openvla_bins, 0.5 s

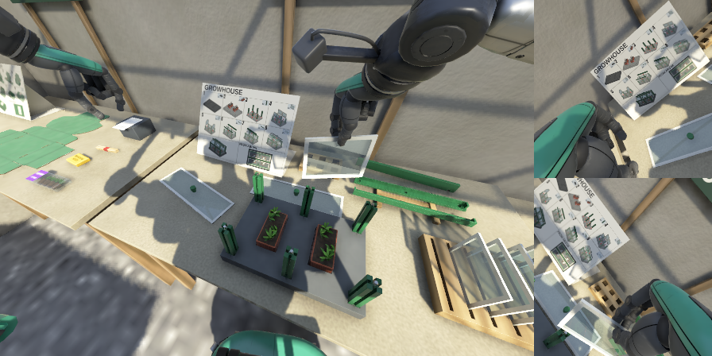R 145 -81 350, 10 66 74, 3 -75 66, 0, tips 15 39 124, 23 53 125, 6 53 125, -10 42 56, -22 42 51. L -381 -165 430, 2 71 70, -45 63 -63, 19, tips 15 -23 124, 15 -70 125, 7 -44 74, -10 -40 66, -21 -39 59. Base. Head 7 37. Camera 494, -2 -72 -70

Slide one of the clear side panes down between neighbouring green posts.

55 125 160 126 168 164 0 128 128 128 128 128 128 128 128 128 128 128 128 128 128 128 128 128 128 128 128 128 50 128 128 128 128 128 128 128 128 128 128 128 128 128 128 128 128 128 128 128 128
